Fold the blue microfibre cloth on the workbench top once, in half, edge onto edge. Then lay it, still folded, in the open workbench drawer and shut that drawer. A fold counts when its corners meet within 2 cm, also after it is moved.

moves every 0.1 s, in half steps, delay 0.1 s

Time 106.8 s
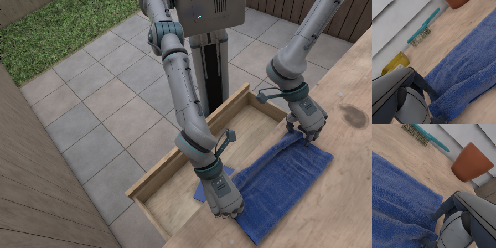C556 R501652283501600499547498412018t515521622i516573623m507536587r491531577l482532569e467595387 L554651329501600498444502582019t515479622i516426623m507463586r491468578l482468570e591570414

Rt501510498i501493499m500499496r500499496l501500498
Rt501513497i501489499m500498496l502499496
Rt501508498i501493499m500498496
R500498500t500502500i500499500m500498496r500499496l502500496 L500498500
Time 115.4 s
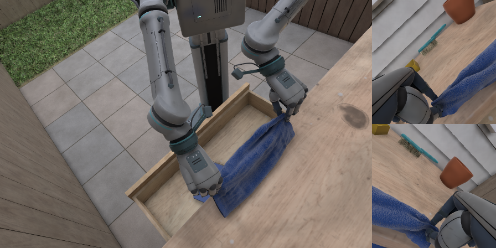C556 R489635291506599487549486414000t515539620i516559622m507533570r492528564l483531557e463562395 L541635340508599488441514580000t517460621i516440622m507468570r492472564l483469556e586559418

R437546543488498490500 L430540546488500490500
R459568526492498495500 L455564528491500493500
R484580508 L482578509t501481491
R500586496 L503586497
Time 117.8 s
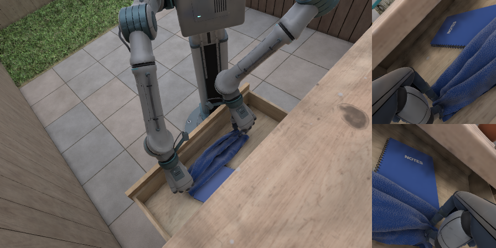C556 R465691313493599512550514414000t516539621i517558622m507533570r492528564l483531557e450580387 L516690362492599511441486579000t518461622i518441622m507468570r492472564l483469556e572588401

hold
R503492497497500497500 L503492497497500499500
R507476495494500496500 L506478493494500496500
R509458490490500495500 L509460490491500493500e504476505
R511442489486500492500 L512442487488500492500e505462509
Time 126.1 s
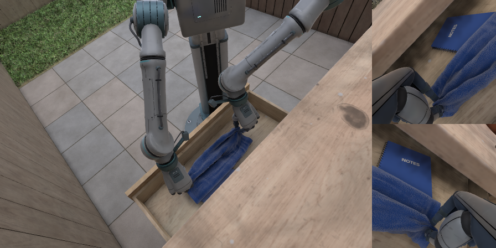C556 R465684311487597522549526416000t516538622i517558621m507533570r492528564l483531557e459579388 L517683360485597520442475577000t517462622i518443621m507468570r492472564l483469556e577585403

R508526488494500496500 L509526490497500497500e499522496
R507524491492500497500 L508522493494500496500e497516497
R504520494495500498500 L507520495494500496500
R503514497495500498500 L503514497
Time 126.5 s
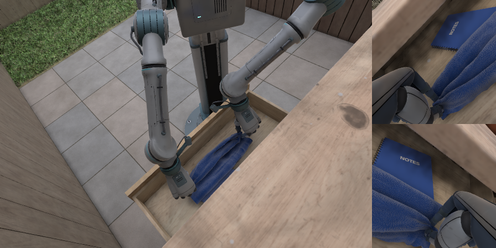C556 R467689309489598518549521416000t516539622i517558622m507533570r492528564l483531557e458584387 L518688358488598517441479578000t517461622i518442622m507468570r492472564l483469556e576588402

R501508497 L501510497497500499500
R502504499
hold
hold
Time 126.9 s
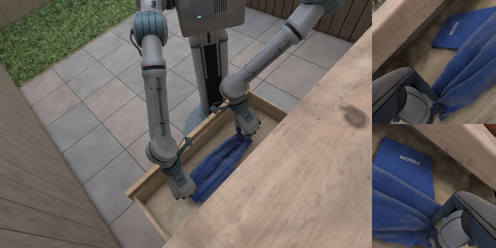C556 R467690309490598516549519415000t516539622i517558622m507533570r492528564l483531557e457585387 L519689358488598515441481579000t517461622i518442622m507468570r492472564l483469556e575589402

R498502501 L499502503
R497500503503500501500 L498500505503500501500
R494498507505500502500 L493500509505500502500
R492498507505500502500 L490502512506500504500
R489500511505500502500 L486502514
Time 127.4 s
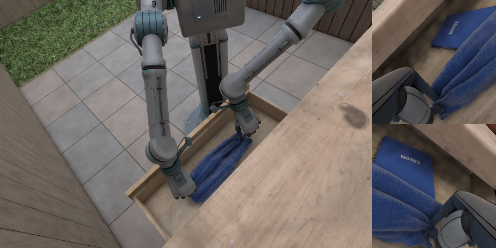C556 R466690309489598518549521415000t516539622i517558622m507533570r492528564l483531557e458585387 L518689359487598516441479578000t517461622i518442622m507468570r492472564l483469556e575589402

R488502513 L485502516503500503500
R488502513 L485502516
R489502511503500501500 L484502515
R492504507 L487502511
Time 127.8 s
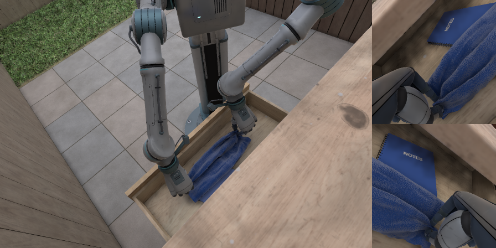C556 R464690312488597520549523416000t516539622i517558621m507533570r492528564l483531557e457583387 L515689362485597519442476578000t517461622i518443622m507468570r492472564l483469556e575589402

R494502507 L493502509
L497502503
hold
hold
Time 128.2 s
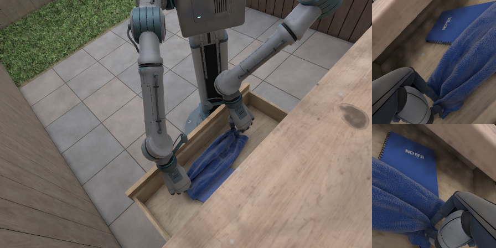C556 R463690314488597521549524416000t516539622i517558621m507533570r492528564l483531557e457582387 L513690364486597519442476578000t517461622i518443622m507468570r492472564l483469556e574589401

Rt502521490
Rt501511494i502488496m500500504r499501502l501500502 Lt500487494i501512496m500499504r500499502l500500502
Rt499492499i499507501m500502509r499501505l500500506 Lt498507499i498493501m500498509r499498506l500500505
Rt499479500i498520501m500503515r499502511l500501511 Lt498522500i497479501m499496515r499499508l500499510
Rt499477500i498523501m499503512l500501508 Lt498524500i497477501m499498511r500499505l500499508
Rt499482501i498521500 Lt499519500i498478500m500498507r500500506
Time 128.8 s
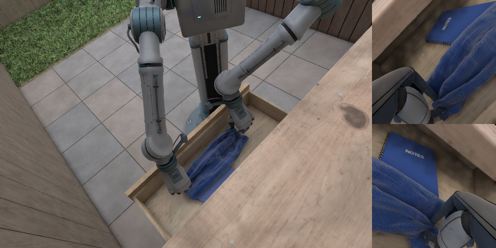C556 R463690314488597521549525416003t516531621i517564622m507534579r492529570l482531562e457582387 L513690364485597519442476578002t516469622i516436622m507466579r492470570l483469561e574589401

Rt500493500i499515499m500501503r500501503l500501502 Lt500507500i499483499m500499503r500499504l500500503
Ri499511499r500501503l500501502 Lt500501500i499487499m500499502l500500502
R501504497500500500500l500501504 Li499490499r500499503l500499505
Ri499504500 L504504499l500499504
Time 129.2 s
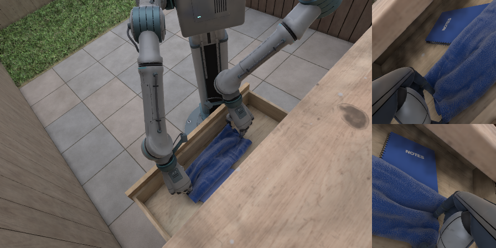C556 R463690314488597521549524416030t515515622i515584622m506536586r491531577l482532567e457582387 L513689364485597518442477578030t515486622i515417622m506464586r492469576l482469567e574589401

R501502497i499502500 L503504497i500495500
Ri500501500 L505504496i500497500
R501502497i500501500 L505502496i500499500
Ri500499500 Lt500497500i500506501r500500499
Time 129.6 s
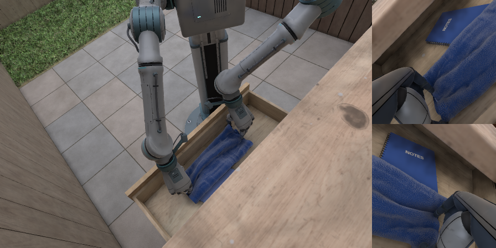C556 R463690313488597521549524416030t515515622i514584623m507536587r491532579l482532570e457582387 L513689364486597518442477578031t515485622i515415623m506464586r492469579l482468570e574589401

R501500497 L503502497t501490499i501514500m500501497r500501497l500500498
Ri500499500 L503502497t501484497i502521499m500502496r500501496l501501496
Ri500499500 Lt501481495i502523497m500502496r500501496
R500500500i500499500 L501500497t501486497m500502496r500501496l502501496
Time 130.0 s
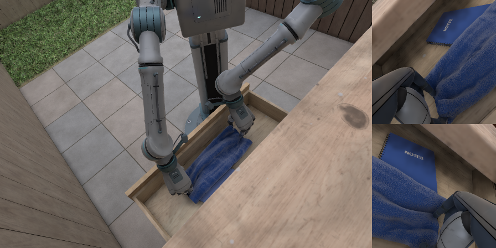C556 R463690313488597521549524416029t515515622i515583623m507536587r491532579l482532570e457582387 L514689363486597518442477578015t516477621i516428623m506465584r492469577l482468568e574589401

Ri500499500 L501498497t500497500i500503499m500502496r500501496l501500496
R502500499i500498500 L503498497m500501496r500501496l501500496
R501498497 Lt499504502i499495501m500501496r500501496l501501496
L501498497t499504502i499496502m500501496r500501496l500500497
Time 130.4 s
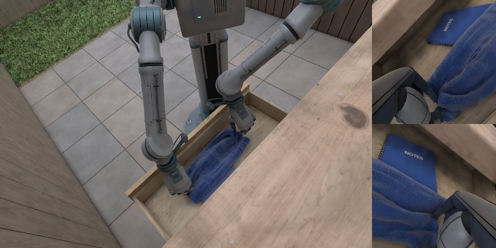C556 R463690313488597521549524416028t515515622i515581623m507536587r491532579l482532570e457582387 L514689363485597519442476578000t516467619i517440621m506467579r492471572l483469563e575589402

R501494497 L501492497i499496501m500500497l500500499
R501478497 L503478497m500499500r500499498l500499502
R503460497 L505460496t500500501i499500500m500499503r500499501l500500504
R504442499 L505442496i500501500m500499504r500499502l500500505
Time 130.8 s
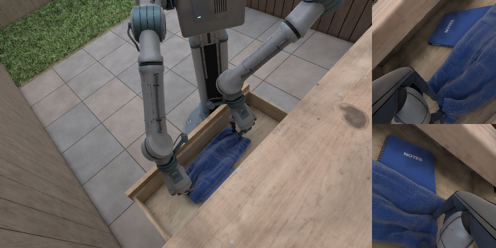C556 R463687312488597521549524416028t515515622i515580623m507536587r491532579l482532570e457580388 L515686362485597519442476578004t515470621i516435623m506467576r492471569l483469560e575587402

R505426496 L503428497t500505501i500494501m500499504r499499503l499500505
R505414496 L503416497t500515500i500485500m500499503r499499503
R503406497e515446522 L503410497t500514500m500499503r499499503e518456519
R502420499 L502424495m500499503r500499503l500499502
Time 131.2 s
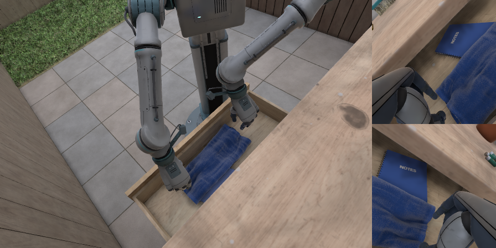C556 R464672311488597521549524416028t515515622i515580623m507536587r491532579l482532570e459571391 L516671361485597519442476578013t515475622i515429623m506466581r491470573l482469565e578578405

R502444499 L503448497i500496500m500499503r500499503l500499502
R499476498 L501476497m500499503l500499502
L499492498m500499503r500500502l500499504
hold
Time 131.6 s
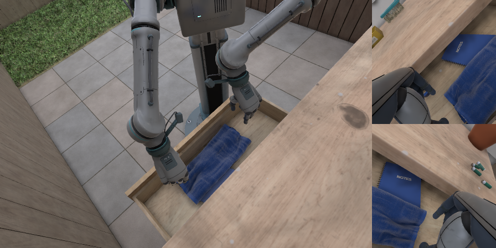C556 R465659311488597521549524416028t515515622i515580623m507536587r491532579l482532570e460564394 L516659361485597519442476578027t515485622i515420623m506464584r491469577l482468567e581572408

R500500500 L500500500
Lm500500501
hold
R497500499500502500500t499510500i500494500
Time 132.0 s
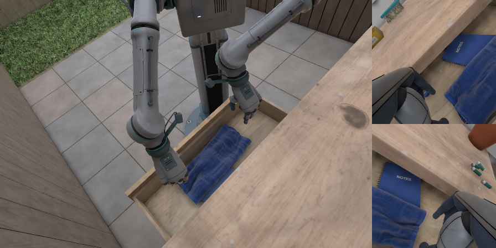C556 R465659311488597521549524416028t515515622i515580623m507536587r491532579l482532570e460564394 L516659361485597519442476578028t515485622i515420623m506464586r491469578l482468570e581572408

R492500495501506497500
R483500489505512492500t500509500i500494500
R470500483507518485500i500496500
R462500478508522482500t500501500
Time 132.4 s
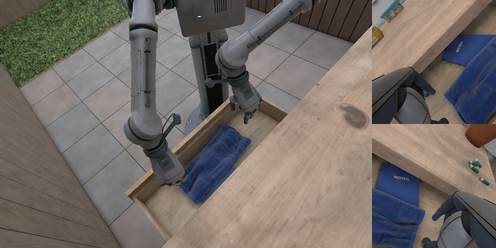C556 R463659310492597523546524414016t515524622i515575623m507536587r491532579l482532570e458565393 L516659361485597519442476578028t515485622i515420623m506464587r491469579l482468570e581572408

R459500477507526480500i500497500
R459498477509528479500t500501499r500500499
R459498477509528479500t501509498i501490499m500499497r500499496l500500498
R459500477509526479500t500502500i500499500m499500500r500500499l500500501
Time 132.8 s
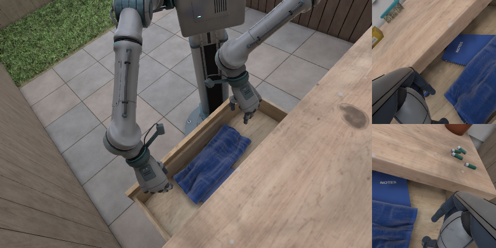C556 R455659305511595529533524409013t515525622i515571623m507536587r491532579l482532570e449571390 L516659361485597519442476578028t515485622i515420623m506464587r491469579l482468570e581572408

R459500477509526479500t501509498i501492499m500500498r500499497l500500499
R459500477509528479500t499495501i499504500m500501502r500500501l500500502
R457500478509528479500
R460500479508526482500i499505501
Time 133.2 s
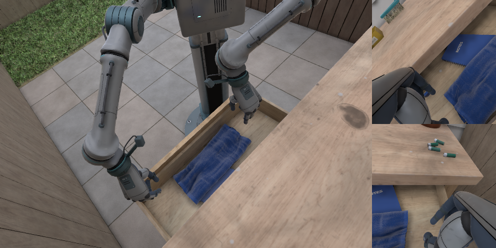C556 R447658300532589531517527405003t516532620i516565622m506536585r491531577l482532569e440580387 L516659361485597519442476578028t515485622i515420623m506464587r491469579l482468570e581572408

R462502480508526482500t500497501
R470502483507522485500
R477500490505514490500
R489500493502508495500
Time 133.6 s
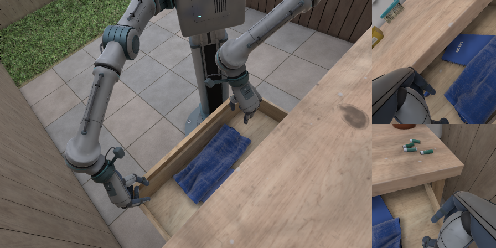C556 R439658296549582529504532405013t515525622i515570623m506536587r491531578l482532570e432593387 L516659361485597519442476578028t515485622i515420623m506464587r491469579l482468570e581572408

R497500497
R500500500
hold
hold
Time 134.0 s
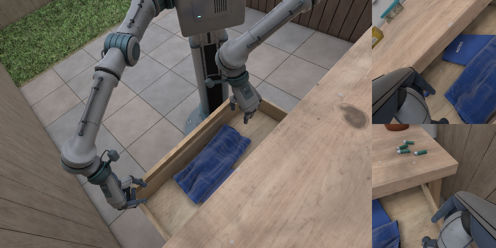C556 R438658295552580528501533406013t515525622i515570623m506536587r491531578l482532570e431598387 L516659361485597519442476578028t515485622i515420623m506464587r491469579l482468570e581572408

R506502500498496501500t500498500i500502500 L500502500t500496500i500507500
R514502503495492504500 L501506497
R524504506492486507500 L504510494499498498500
R531506509489480511500 L505514492497498497500i500503500
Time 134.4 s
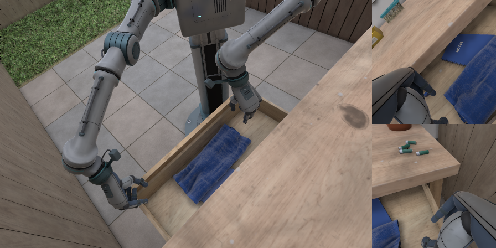C556 R439658295551581528503531405015t515524622i515571623m506536587r491531578l482532570e432595387 L516660360486597519442476578023t515483622i515425623m506464587r491469579l482468570e581573408

R535510513488476513500 L505516492497498497500
R538510511486474514500 L503518492497498497500t500503500i500502500
R539510513484474515500 L505518492495498498500t500501500i500502500m500500499r500500498l501500500
R540510515484474515500e532462501 L505518490495498498500t500495500i499500500m499500500r500500499
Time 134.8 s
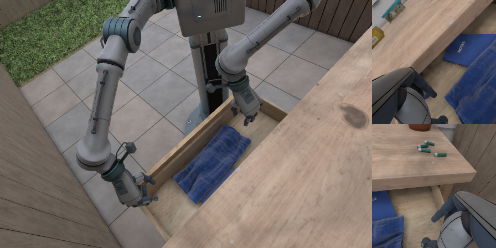C556 R446660298538588528517523404016t515523622i515572623m506536587r491531578l482532570e437585387 L517663358488598517440479577021t515482622i515428623m506464587r491469579l482468570e579574406

R542510514486474514500e534470504 L505516490497498497500t500494500
R539512513486474514500e529476504 L505516492497498497500i500499500l500500501
R541512512486472514500 L505518492497496497500i501502500
R541512512486474514500 L505520490495496498500m501500500
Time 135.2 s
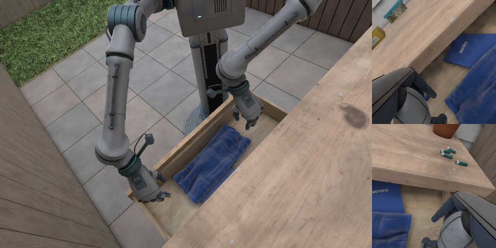C556 R454663301523595524534515407016t515523622i515572623m506536587r491531578l482532570e443578388 L518667356489598514438483577016t515478622i515428623m506464587r491469578l482468570e578576405

R545520513485476512500 L505524490494498496500i500501500
R547528512485476512500 L505528492496498495500i500501500
R550538509485476512500 L503532490494496496500i499497500
R551546504485478510500 L503536490493494494500
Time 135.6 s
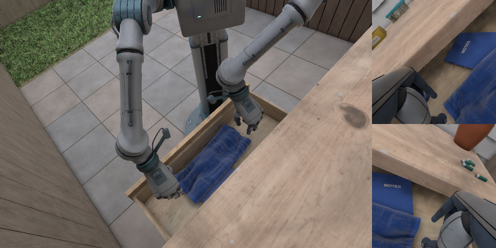C556 R464668303509598516550509414016t515523622i515572623m506536587r491531578l482532570e449575388 L520672354492599510436487576015t515477622i516430623m507464587r491469578l482468570e575578404

R551548504486480508500 L503538490493494494500
R547544506486480508500 L501534491494496496500
R534532504489486506500 L500524494497498497500i500499500
R522520502493492505500 L501516497497498497500
